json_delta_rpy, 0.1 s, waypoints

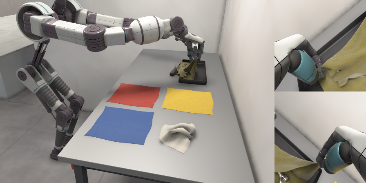R 1066 -77 1016, 15 5 -99, 95 27 16, 0, tips 12 56 150, 26 62 153, 9 56 79. L 1065 175 897, 5 -1 -100, -98 18 -6, 0, tips 23 -49 152, 26 -68 153, 9 -56 78. Base. Camera 1040 -1446 1435, -22 87 -44, 97 24 0

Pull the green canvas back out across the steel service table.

{"right": {"position": {"x": 5.9, "y": 1.0, "z": -0.8}, "rotation": {"roll": 0.0, "pitch": -0.3, "yaw": -0.6}, "thumb": {"thumb_x": 12.2, "thumb_y": 25.1, "thumb_z": -11.1}, "index": {"index_x": 4.5, "index_y": -27.1, "index_z": -14.9}, "middle": {"middle_x": 0.0, "middle_y": -0.1, "middle_z": 0.5}}, "left": {"position": {"x": 6.1, "y": -0.2, "z": 3.7}, "rotation": {"roll": 0.0, "pitch": 1.3, "yaw": 0.1}, "thumb": {"thumb_x": 1.3, "thumb_y": -18.1, "thumb_z": -7.2}, "index": {"index_x": 2.2, "index_y": 16.9, "index_z": -7.1}, "middle": {"middle_x": 0.0, "middle_y": 0.6, "middle_z": 0.5}}, "base": {"forward": -0.4, "left": 0.6, "turn_left": 0.0}}
